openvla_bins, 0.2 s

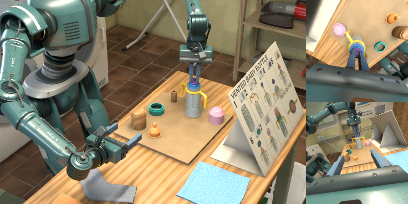R -81 92 1490, 57 -40 72, 82 32 -47, 80. L 148 -86 1763, -1 84 55, -100 -5 6, 11. Base. Camera 1951, 0 -83 -55

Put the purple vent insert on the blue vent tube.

128 128 128 128 128 128 185 128 131 130 128 128 128 0 128 128 128
